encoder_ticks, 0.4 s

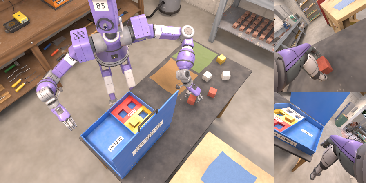R joints 29 55 25 114 73 -90 -14, 431 -390 179, 0 0 -100, 91 42 0, 96, tips 15 -12 123, 21 106 124, 4 106 125, -13 107 122. L joints 78 78 -73 109 36 -68 90, 475 430 43, 0 -1 -100, -72 -69 0, 65, tips 14 -7 125, 24 -87 125, 6 -87 125, -10 -41 66. Torso joints 421. Base. Camera 1097 -105 1300, -54 12 -83, 31 95 -6
2381,2674,2333,3347,2881,1024,1894,96,15,-12,123,21,106,124,4,106,125,-13,107,122,2931,2935,1217,3292,2460,1276,3075,65,14,-7,125,24,-87,125,6,-87,125,-10,-41,66,421,0,0,2048

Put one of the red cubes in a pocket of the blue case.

2380,2674,2333,3347,2881,1024,1894,96,15,-12,123,21,106,124,4,106,125,-13,107,122,2930,2933,1216,3291,2458,1277,3076,54,15,-15,125,24,-79,125,6,-79,125,-10,-41,66,421,0,0,2048
